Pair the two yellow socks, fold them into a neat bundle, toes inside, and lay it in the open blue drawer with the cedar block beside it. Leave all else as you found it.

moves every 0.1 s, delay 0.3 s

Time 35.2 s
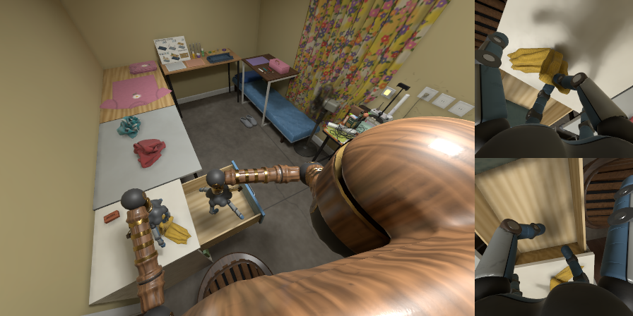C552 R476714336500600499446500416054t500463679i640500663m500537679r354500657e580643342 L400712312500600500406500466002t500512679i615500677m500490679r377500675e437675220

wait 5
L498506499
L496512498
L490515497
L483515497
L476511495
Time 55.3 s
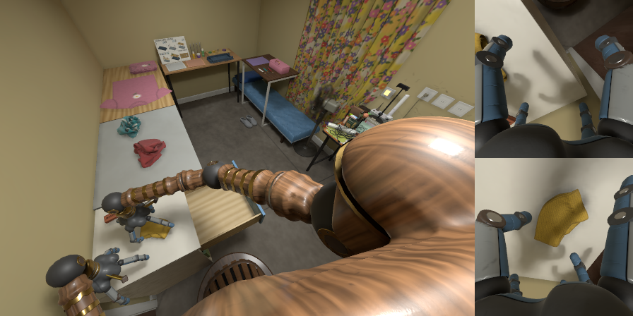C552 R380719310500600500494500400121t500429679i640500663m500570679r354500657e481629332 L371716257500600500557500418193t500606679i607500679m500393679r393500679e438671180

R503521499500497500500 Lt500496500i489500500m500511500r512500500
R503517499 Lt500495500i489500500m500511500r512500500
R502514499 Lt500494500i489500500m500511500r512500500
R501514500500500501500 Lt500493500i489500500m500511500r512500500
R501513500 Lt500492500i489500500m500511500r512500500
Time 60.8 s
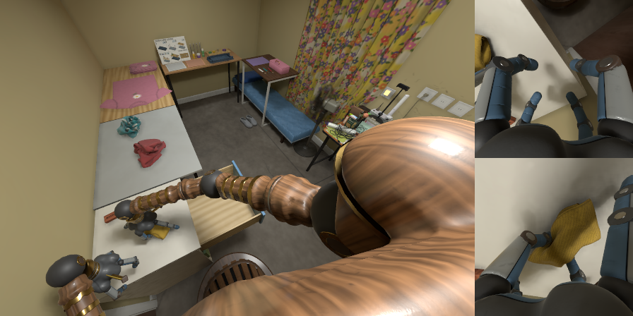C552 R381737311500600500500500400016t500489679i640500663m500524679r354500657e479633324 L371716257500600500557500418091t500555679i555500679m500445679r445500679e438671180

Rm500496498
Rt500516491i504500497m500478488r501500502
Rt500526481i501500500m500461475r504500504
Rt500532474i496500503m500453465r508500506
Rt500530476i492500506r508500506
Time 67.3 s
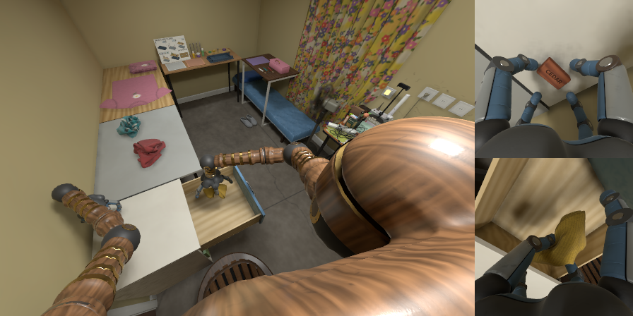C552 R464729366501600499544499410006t500496679i616500677m497521680r384500677e564630358 L312730326500600500557500418091t500555679i555500679m500445679r445500679e403647275

R501548499 L501506499t500495500i495500500m500505500r505500500
R500547499 L501501499
R500543500 Lt500495500i495500500m500505500r505500500
R501537500 Lt500495500i495500500m500505500r504500500
R501529499 Lt500495500i495500500m500505500r504500500
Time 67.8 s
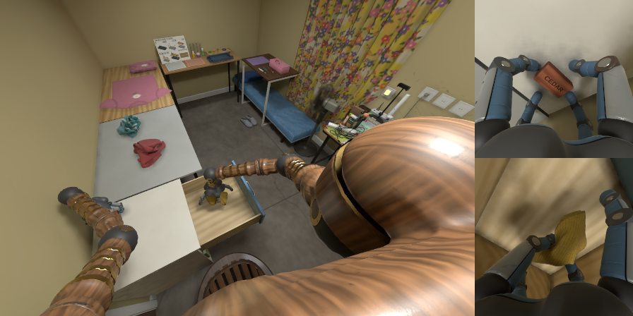C552 R464754366501600499544499410006t500496679i615500677m497521680r384500677e557640350 L312736326500600500557500418086t500553679i553500679m500447679r446500679e401647274

R500521499 Lt500495500i495500500m500505500r504500500
R500517499 Lt500495500i495500500m500505500r504500500
R501517500 Lt500495500i495500500m500505500r504500500
R501517499 Lt500495500i500500499m500505500r499500500
R500516500 Lt500496500i501500500m500505500r499500500
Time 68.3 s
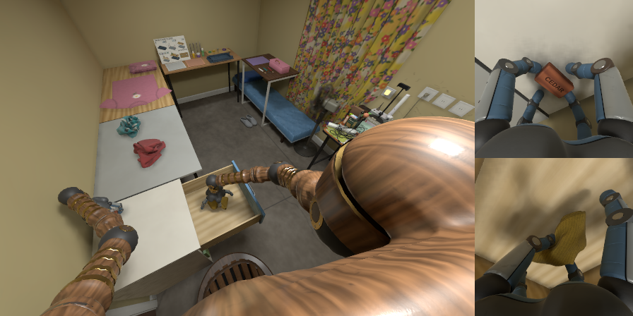C552 R464774366500600499544499410006t500496679i615500677m497521680r384500677e549647344 L312737326500600500557500418072t500545679i547500679m500454679r453500679e401647274

R500515500 Lt500496500m500505500
R501513499 Lt500496500m500505500
Lt500496500m500505500
R501501500 Lt500496500m500505500
Lt500496500m500505500
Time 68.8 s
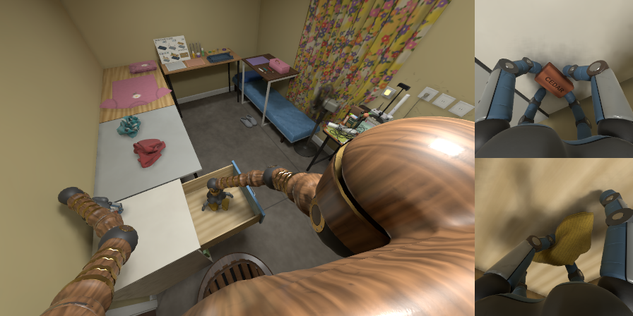C552 R464785366500600500544500410006t500496679i615500677m497521680r384500677e543650341 L312737326500600500557500418057t500537679i546500679m500461679r453500679e401647274

Rt500529478m503456468 Lt500496500m500505500
Rt500513488i508500496m503471480r492500496 Lt500501500m500505500
Rt500483499i517500491m503503495r480500488 Lm500505500
Rt500462501i526500484m503526499r478500487 Lm500505500
R500499499t500461501i518500489m502533501r484500489 Lt500493497i491500497m500508496r509500497
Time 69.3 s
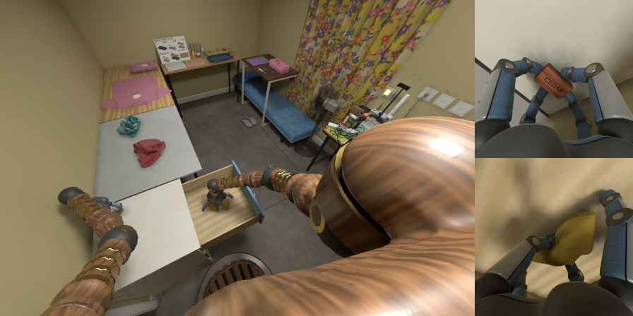C552 R464786366500600500544500410006t500495679i616500677m497521680r384500677e541650340 L312737326500600500557500418044t500532679i546500679m500468679r453500679e401647275

Rt500471500i514500489m501531503r486500489 Lt500481492i475500490m500523487r525500491
Rt500476498i508500493m500513501r494500495 Lt500472485i461500481m500535476r539500481
Rt500491499i505500495m500503500r490500492 Lt500471484i459500479m500538475r541500480
Rt500499500r495500496 Lm500537475
Rt500505501r497500497
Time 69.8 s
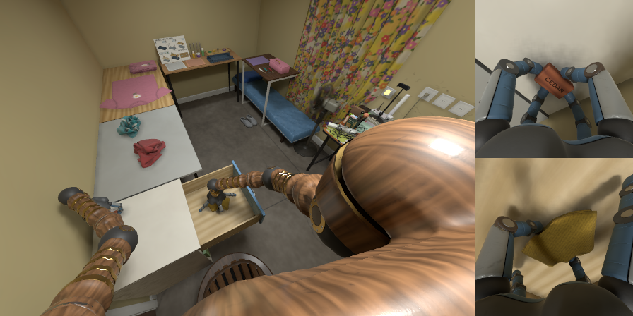C552 R464786366500600500544500410077t500453679i642500661m500550679r361500664e542650340 L312737326500600500557500418039t500532678i544500678m500473678r455500678e401647274

R501498499t500504501m500499500 L501498499
R501492499e499495505 L501493499
R501485500e504493508 L501488499
R501478500 L501483500
R499475501 L501479499e502497507
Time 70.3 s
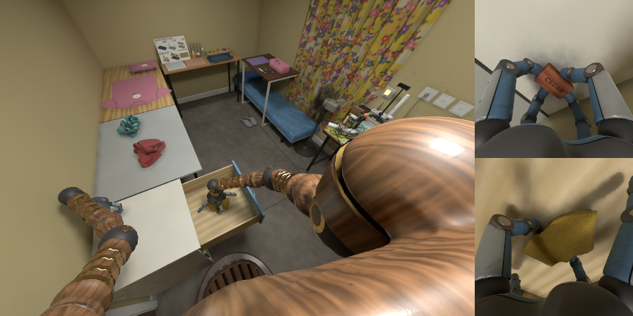C552 R464785366500600500544500410081t500450679i646500657m500551679r355500658e542650340 L312736326500600500557500418038t500531678i543500678m500473677r456500678e401647274

R495478512 L501473499
R491486521 L501471500
R489497522 L501476500
R491507518 L500483499
R495514509 L500491498
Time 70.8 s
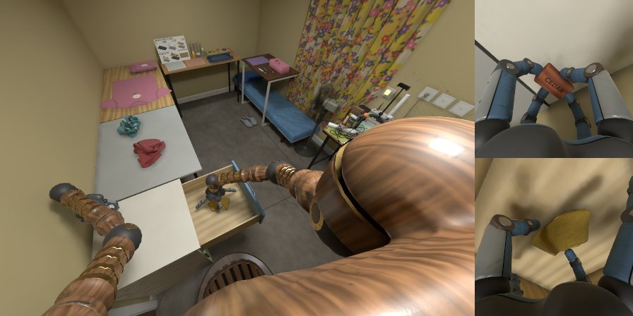C552 R462774370500600500544500410080t500450679i646500657m500550679r354500657e546646345 L312725326500600500557501418038t500531678i543500678m500473677r456500678e404647276

R499517503
R500516500
R501512500
R501507499
R501501499
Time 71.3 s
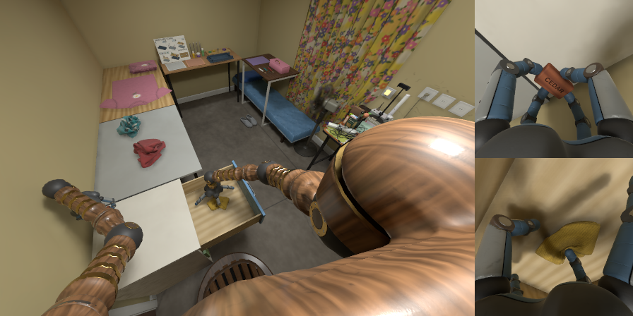C552 R459780377500600500544499410080t500450679i646500657m500550679r354500657e536646344 L312719326500600500557500418038t500531678i543500678m500473677r456500678e405647277

R501493500
R501486500
R501477499
R501468499e516489514
R501461500
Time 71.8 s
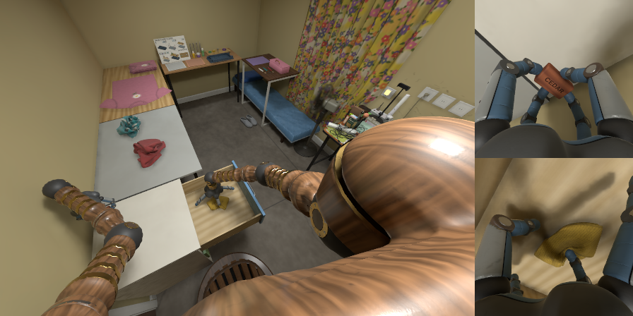C552 R459782377500600500544500410080t500450679i646500657m500550679r354500657e534647343 L312719326500600500557500418038t500531678i543500678m500473677r456500678e405646277

R501457500
R501460499
R501466499
R501475499 Lt500472484m500536477r540500480
R501483499
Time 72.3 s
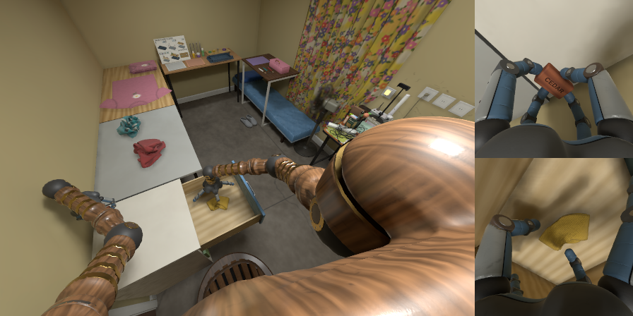C552 R458762377499600501544501410080t500450679i646500657m500550679r354500657e546641350 L312719326500600500557500418038t500531678i543500678m500473677r456500678e405646277

R501491500
hold
hold
hold
hold
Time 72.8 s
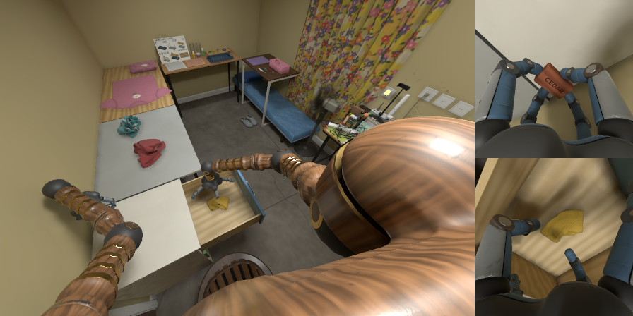C552 R459752377500600500544500410080t500450679i646500657m500550679r354500657e551637353 L312719326500600500557500418038t500531678i544500678m500473677r456499678e405646277

R500499499
hold
R500500499
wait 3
R501490499 L510499500500501500500
R501479499 L520499501500502500500
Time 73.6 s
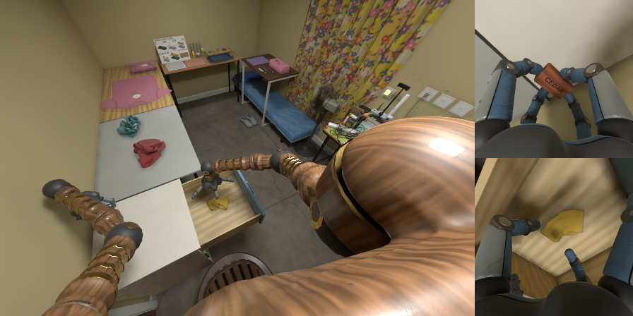C552 R458752377500600500544500410080t500450679i646500657m500550679r354500657e551637353 L312719326500600500557500418038t500531678i544500678m500473677r456499678e405646277

R501467499e506486511 L532499501500503500500
R501457500 L542499502500503500500
R503450505 L550500503500504500500
R504449511 L553501503500504500500
R508457523 L554501503500504500500e532517484
